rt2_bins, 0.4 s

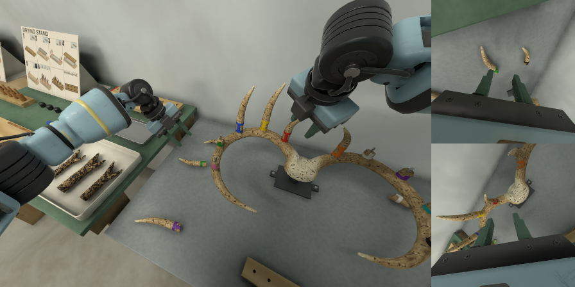R 512 -204 280, 37 -17 -91, -86 -44 -26, 41. L 647 115 107, 0 -53 -85, 63 -66 41, 41. Base. Head 0 46. Camera 200 0 537, 70 0 -72, 0 -100 0

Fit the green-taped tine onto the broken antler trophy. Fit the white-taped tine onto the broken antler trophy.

0 113 54 124 172 139 99 159 124 125 120 122 150 147 159 128 128 128 128 128
